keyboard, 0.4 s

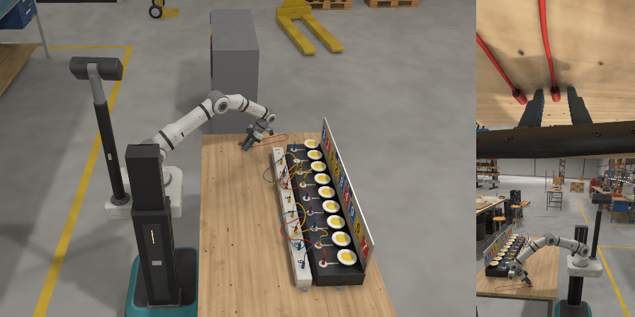R 58 1464 1981, -56 80 -22, 36 -1 -93, 32. Base. Camera 1480, 1 62 79, 100 -1 0

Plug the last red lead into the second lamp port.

> x32
